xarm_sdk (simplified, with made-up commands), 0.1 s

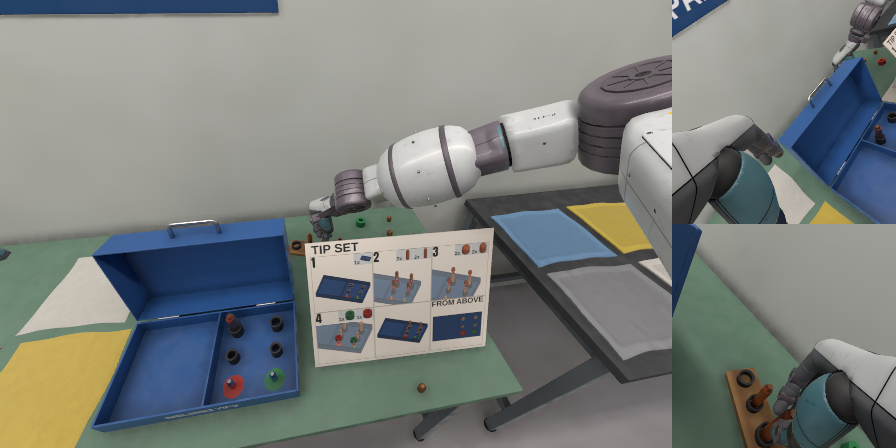R 769 -74 91, 0 0 -100, 93 36 0, 8, tips 22 43 153, 30 69 154, 5 74 155. L 487 496 357, 1 1 -100, -90 44 -1, 119, tips 22 14 152, 30 -130 154, 6 -130 154. Base. Head -10 42. Camera 199 -15 649, 73 -13 -67, -17 -98 0
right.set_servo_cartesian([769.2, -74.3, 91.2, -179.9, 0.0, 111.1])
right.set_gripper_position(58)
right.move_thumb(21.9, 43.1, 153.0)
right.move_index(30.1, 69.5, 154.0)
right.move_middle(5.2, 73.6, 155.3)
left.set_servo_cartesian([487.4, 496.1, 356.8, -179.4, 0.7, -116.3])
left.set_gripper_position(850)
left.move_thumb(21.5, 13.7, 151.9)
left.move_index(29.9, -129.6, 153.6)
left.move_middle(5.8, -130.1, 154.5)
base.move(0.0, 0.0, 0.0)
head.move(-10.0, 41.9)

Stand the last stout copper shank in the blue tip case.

right.set_servo_cartesian([769.2, -74.3, 98.2, -179.9, 0.0, 111.0])
right.set_gripper_position(0)
right.move_thumb(22.8, 55.9, 149.0)
right.move_index(29.5, 63.5, 151.2)
right.move_middle(5.9, 66.5, 152.4)
left.set_servo_cartesian([487.1, 496.1, 356.9, -179.4, 0.7, -116.3])
